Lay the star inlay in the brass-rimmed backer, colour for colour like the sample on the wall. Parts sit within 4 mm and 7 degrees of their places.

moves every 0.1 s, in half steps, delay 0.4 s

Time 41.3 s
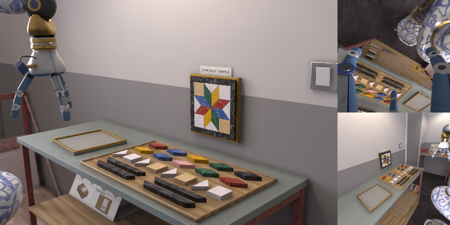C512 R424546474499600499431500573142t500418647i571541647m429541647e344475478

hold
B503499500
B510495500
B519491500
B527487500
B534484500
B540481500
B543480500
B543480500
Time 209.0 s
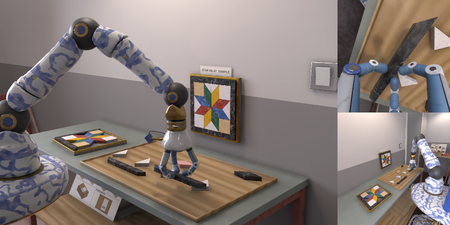C512 R503608515499600500574501567024t500478632i515511631m485511630e438499531

R458492583
R453494598
R448494607500502500500
R448494607
R449496605502502499500
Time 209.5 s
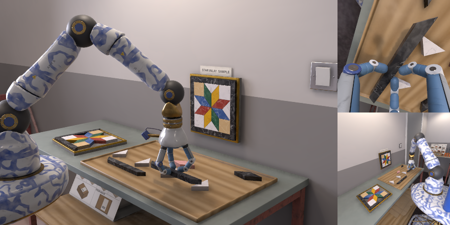C512 R497607526499600500575500566024t500478632i515511631m485511630e433496535

R451498604
R449498605
R449498605502500500500e463496543
R449498605502502500500
R449498605502502500500
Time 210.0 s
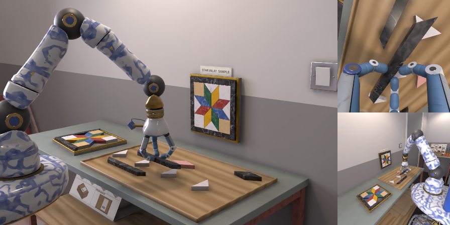C512 R483606555501600501576499565024t500478632i515511631m485511630e421491546

R449498603
R449500605502502499500
R449500605
R449500605
R449502603502500499500
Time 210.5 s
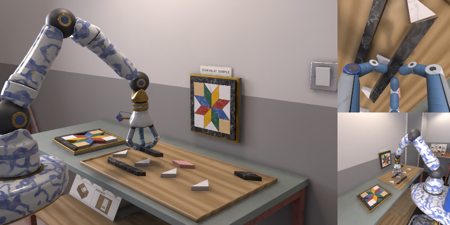C512 R469606584501600501576498564024t500478632i515511631m485511630e412491557

R449502605502502499500
R449502605t500507497i496495498m504496498
R449502605502502499500
R449504603
R449504603504500499500
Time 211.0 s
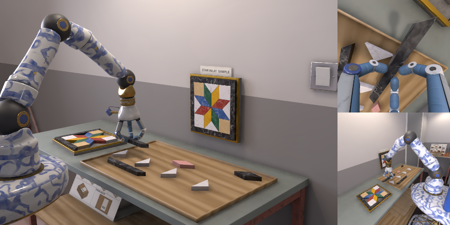C512 R455606613503600502578496563024t500478632i515511631m485511630e404495569

R451504606e474544549
R451504606502502499500
R449506605
R452506600
R460508583502502499500
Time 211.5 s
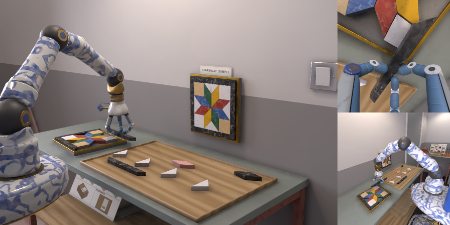C512 R441608642504600503578495562023t500478633i514511631m486511631e397506582

R471508563
R484504533
hold
hold
R502496499502500500500
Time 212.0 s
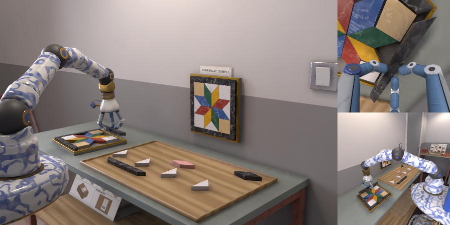C512 R429610666506600503579494560023t500478633i514511631m486511631e393523594

R502498500
R502508499505500497500
R503516497505500495500
R501516496503500497500
R499514498
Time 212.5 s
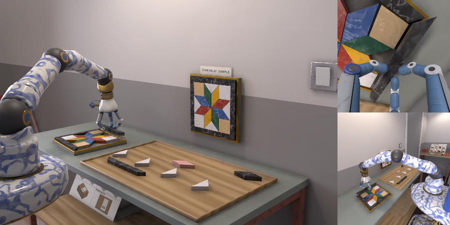C512 R429610668506600504579493560023t500478633i514511631m486511631e393523595

R495508497
R491502494
R493500496
R496502501502500500500
R500504502
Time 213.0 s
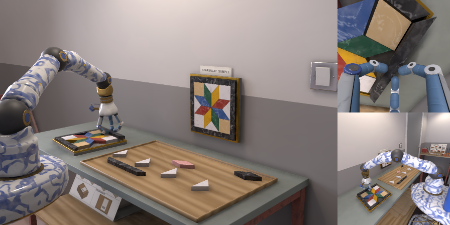C512 R429614667508599507579490560023t500478633i514511631m486511631e392522594

R500504500
R503504497
R506502493498500500500
R505500497
R502500500
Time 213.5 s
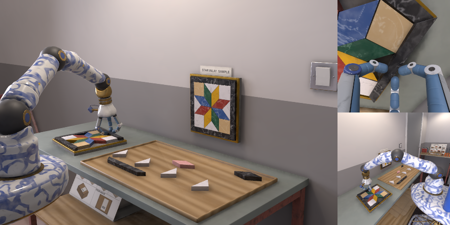C512 R428616667508599508579489560023t500478633i514511631m486511631e391522594

hold
R500498500
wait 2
R502498500
R503500503
Rt500504498i500497498m500497499
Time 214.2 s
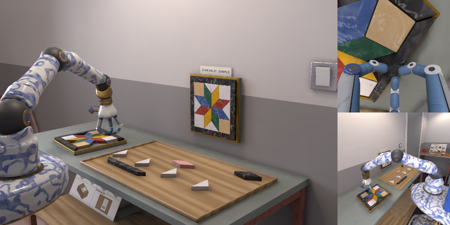C512 R429616667508599507579490560022t500478633i514511631m486511631e391522595

Rt500500499i505500500m495500501
Rt500497500i509502501m492502502
R502498500t500497500i509503502m491503502
Rt500498499m495502501
Rt500499499i502501500
hold
R500498500
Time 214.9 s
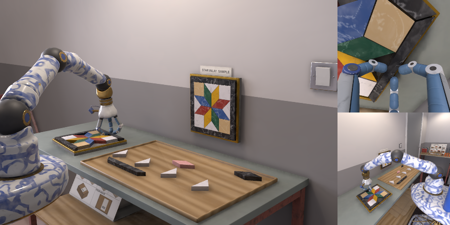C512 R429616667508599507579490560031t500475633i519511632m481511632e392523595

R499492498
R497484497t500501500
R497472497
R501462494t500498500i502501500m498501500
R509470471
R516482442498500501500
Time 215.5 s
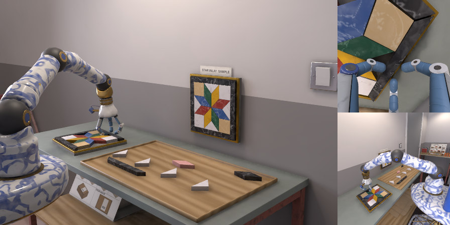C512 R429615667508599507579490560036t500473632i523513632m478513633e392522594

R524488415498498501500
R530492398497498503500
R532496390497498503500
R532498388497498503500
R530498388495498503500e511454451
